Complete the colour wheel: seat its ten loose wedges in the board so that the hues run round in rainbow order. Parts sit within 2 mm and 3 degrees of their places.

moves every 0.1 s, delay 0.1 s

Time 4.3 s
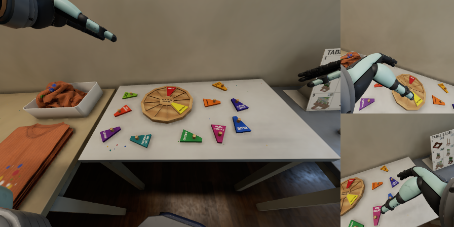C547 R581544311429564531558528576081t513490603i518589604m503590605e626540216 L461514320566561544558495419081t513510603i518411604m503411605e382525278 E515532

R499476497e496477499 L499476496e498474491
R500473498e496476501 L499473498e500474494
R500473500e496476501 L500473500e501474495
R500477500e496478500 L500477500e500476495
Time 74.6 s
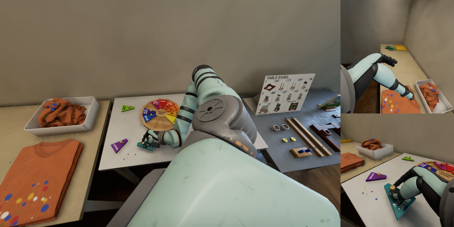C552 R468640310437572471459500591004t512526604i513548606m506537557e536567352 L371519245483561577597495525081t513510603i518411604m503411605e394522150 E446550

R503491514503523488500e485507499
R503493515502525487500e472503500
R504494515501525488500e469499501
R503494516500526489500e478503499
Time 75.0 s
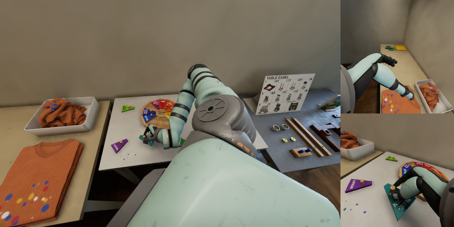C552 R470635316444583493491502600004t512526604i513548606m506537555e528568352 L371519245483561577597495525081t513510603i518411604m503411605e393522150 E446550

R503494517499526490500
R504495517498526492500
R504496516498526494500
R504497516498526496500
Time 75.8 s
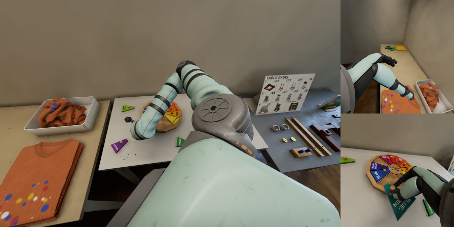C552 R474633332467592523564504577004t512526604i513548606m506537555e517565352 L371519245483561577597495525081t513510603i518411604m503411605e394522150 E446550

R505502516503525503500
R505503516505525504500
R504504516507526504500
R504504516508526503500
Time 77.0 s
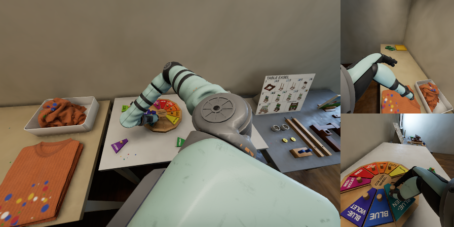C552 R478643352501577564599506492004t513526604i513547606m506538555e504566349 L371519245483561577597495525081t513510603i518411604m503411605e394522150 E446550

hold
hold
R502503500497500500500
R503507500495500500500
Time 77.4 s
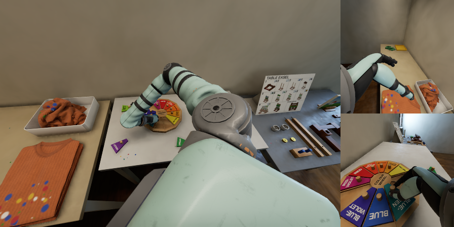C552 R478644352501577564599506492004t513526604i513547606m506538555e504566349 L371519245483561577597495525081t513510603i518411604m503411605e394522150 E446550

R503506500496500500500
R503504500
R503502502501500499500
R503500503502500499500
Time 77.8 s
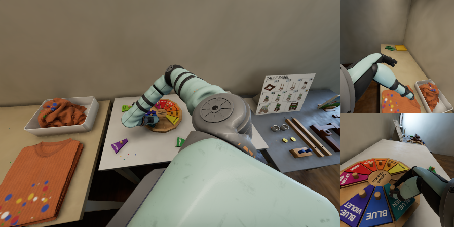C552 R479647351501580560599505491004t513526604i513547606m506538555e506568349 L371519245483561577597495525081t513510603i518411604m503411605e394522150 E446550

R501501501504500497500
R500502499506500496500
R500503498507500496500
R500503497506500496500t500507498
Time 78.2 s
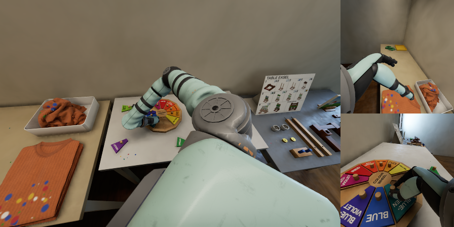C552 R480648352505576564600501491005t513525604i513547606m506538555e503570348 L371519245483561577597495525081t513510603i518411604m503411605e394522150 E446550

R500501498
R500499500501500500500
R501499500
Rt500506499i501494498
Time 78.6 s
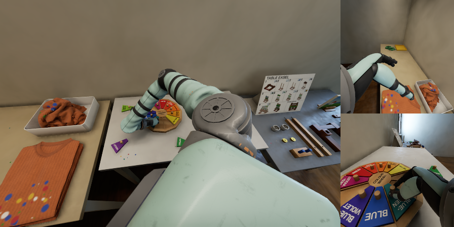C552 R479649352507572569600498491005t513525604i513547606m506538555e500571346 L371519245483561577597495525081t513510603i518411604m503411605e394522150 E446550

Rt500505499i501495498m500499501
Rm500499502
Rt500503499i500497499m500500501
R501499500499500500500t500501500i500500501m500501499
Rt500499500i500501500
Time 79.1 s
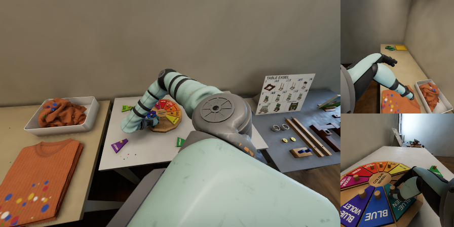C552 R479649352507573568600498491005t513525604i513548606m506537556e500571346 L371519245483561577597495525081t513510603i518411604m503411605e394522150 E446550

R501499500499500500500t500498500i500501500
R501499500499500500500t500498500i500501499
R501498500498500500500t500497500i499504499
Rt500491500i499517499m500499503e505502501
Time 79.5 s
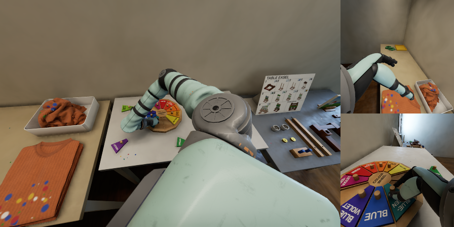C552 R479649352507574567600498491008t513522605i513547607m506538555e500571346 L371519245483561577597495525081t513510603i518411604m503411605e394522150 E446550

R501498500499500501500t500491500i499519498m500499504
R501493500t500495500i500511499m500499505
R501486499499500500500t500500499m500500505
R504482496500502500500t500502500i500498500
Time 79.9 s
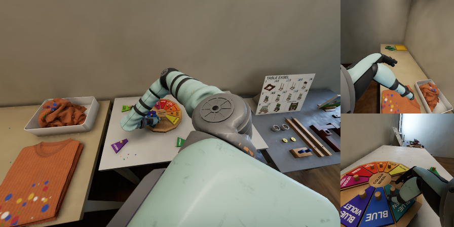C552 R479647352507575566600499492023t513515605i513564605m506537559e502570347 L371519245483561577597495525081t513510603i518411604m503411605e394522150 E446550

R509481492501505500500t500502500
R517486485501509499500
R527493476501514499500
R534498470502518500500
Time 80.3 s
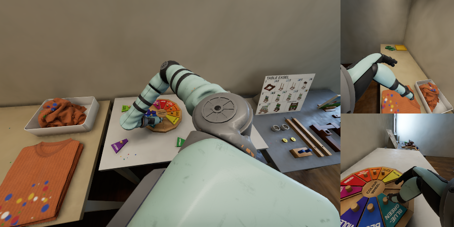C552 R485641347513574566598498482020t513517605i512562605m506537562e502564349 L371519245483561577597495525081t513510603i518411604m503411605e394522150 E446550

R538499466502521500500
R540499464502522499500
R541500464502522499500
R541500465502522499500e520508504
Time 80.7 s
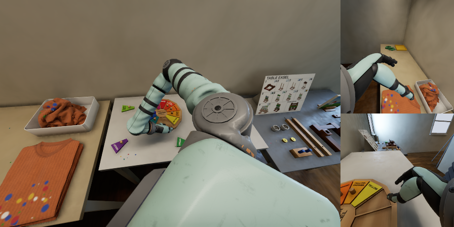C552 R502640332533572561588500453020t513517605i512562605m506537562e504563350 L371519245483561577597495525081t513510603i518411604m503411605e394522150 E446550

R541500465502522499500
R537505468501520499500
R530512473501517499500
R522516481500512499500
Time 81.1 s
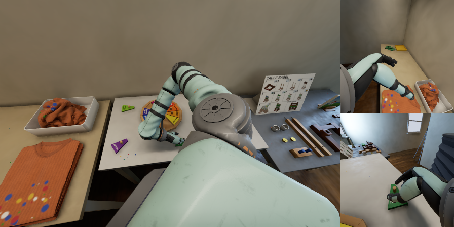C552 R518642317550570551571500429020t513517605i512562605m506537562e513566351 L371519245483561577597495525081t513510603i518411604m503411605e394522150 E446550

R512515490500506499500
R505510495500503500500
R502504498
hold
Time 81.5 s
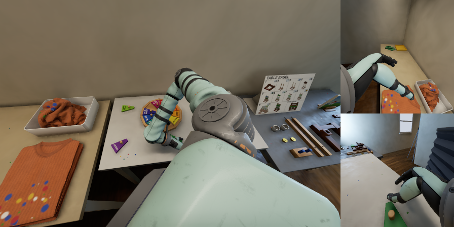C552 R523648313555569546564500423020t513517605i512562605m506537562e517572350 L371519245483561577597495525081t513510603i518411604m503411605e394522150 E446550

hold
R489495503500496500500
R477492507500492500500
R472497509500490500500
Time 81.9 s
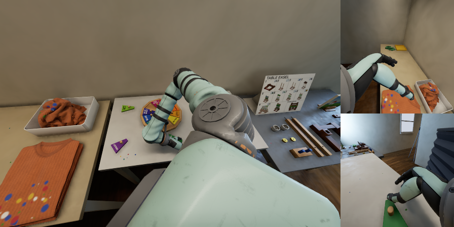C552 R519647314553569548567500426020t513517605i512562605m506537562e515572350 L371519245483561577597495525081t513510603i518411604m503411605e393522150 E446550

R473504508500491500500
R484504504500495500500
hold
R501499500
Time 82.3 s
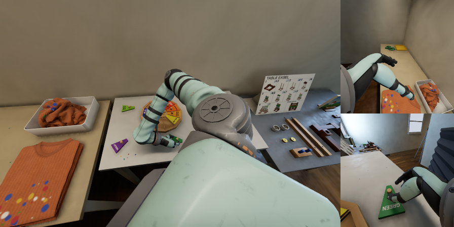C552 R511648317549569553574499433020t513517605i512562605m506537562e506572348 L371519245483561577597495525081t513510603i518411604m503411605e394522150 E446550

hold
R502500500t500503500i500498500
R504505503t500505500i500495500
R506510506
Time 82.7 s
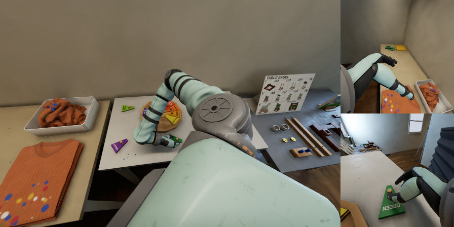C552 R511649317548569553574500433018t513518605i512561605m506537562e506572348 L371519245483561577597495525081t513510603i518411604m503411605e394522150 E446550

R506510506t500505500i500495500
R505507504t500504500i500495500
R503504502t500504500i500495500
Rt500504500i501495500
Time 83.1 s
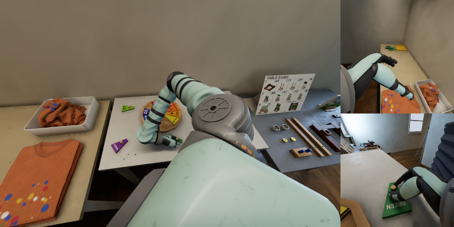C552 R513653320549569553574500433010t513524605i513555605m506537562e508575348 L371519245483561577597495525081t513510603i518411604m503411605e394522150 E446550

Rt500504500i501495500
R501498500t500505500i501495500
Rt500501500i500498500
Rt500504498i500496498
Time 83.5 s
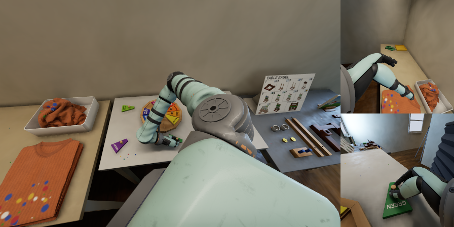C552 R513653320548569553574500433004t513527605i513551606m506537562e509575348 L371519245483561577597495525081t513510603i518411604m503411605e394522150 E446550

Rt501506498i501494498m500500497
R501497499t501508498i501493498
R501487499
R500475500500499500500m500500497
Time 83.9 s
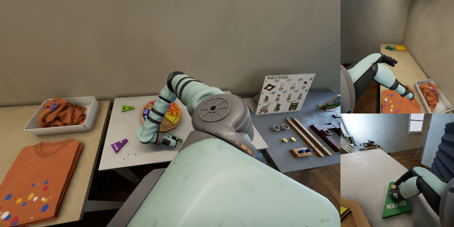C552 R513652320548569553574500433003t513528604i513550605m506537559e509575348 L371519245483561577597495525081t513510603i518411604m503411605e394522150 E446550

R498467502500496501500
R497466504500492501500
R495477508501485500500m500500498e493486501
R492490511501479501500e489496498
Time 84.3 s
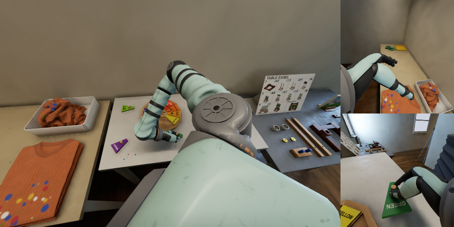C552 R511639321542570558580501440003t513528605i513550605m506537557e508565351 L371519245483561577597495525081t513510603i518411604m503411605e394522150 E446550

R490497513500475502500e488499497
R489499515500473501500e490500497
R489499515500472501500
R490499515499472502500
